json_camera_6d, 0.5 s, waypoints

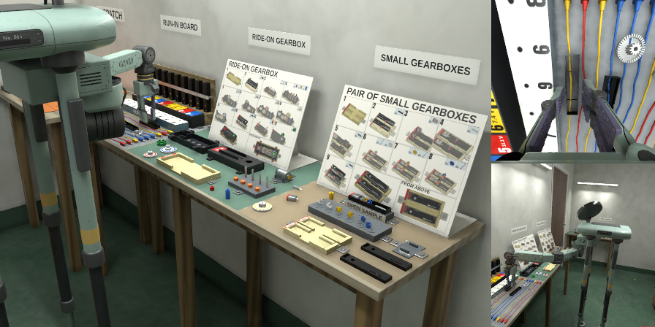R -389 -189 2053, 1 93 37, -76 25 -60, 30. Base. Camera 628, -1 -93 -37
{"arm": {"position": [-0.389, -0.189, 2.053], "rotation": [0.647, 0.278, -0.710, -0.762, 0.245, -0.599], "gripper": 0.030}, "base": [0.000, 0.000, 0.000]}

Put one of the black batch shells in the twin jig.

{"arm": {"position": [-0.389, -0.176, 2.058], "rotation": [0.647, 0.278, -0.710, -0.762, 0.247, -0.598], "gripper": 0.034}, "base": [0.000, 0.000, 0.000]}
